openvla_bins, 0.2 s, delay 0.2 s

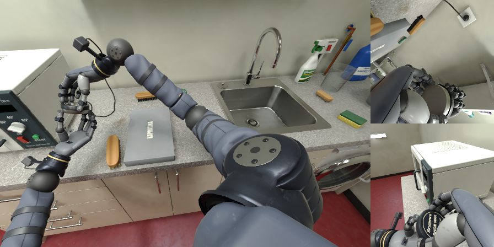R -353 -65 500, -37 92 14, -88 -39 27, 62, tips 17 8 125, 20 81 126, 5 87 125, -12 86 122, -28 85 109. L -365 -36 524, 17 -95 -25, -34 19 -92, 63, tips 17 -8 125, 21 -84 125, 4 -87 125, -12 -82 122, -28 -82 109. Camera 565, 0 -72 -69

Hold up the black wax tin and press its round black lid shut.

129 123 126 128 128 128 164 132 126 128 128 127 128 129 130 128 127 131 128 128 129 128 128 128 128 128 128 128 126 128 128 128 128 128 128 128 128 128 128 128 128 128 128 128
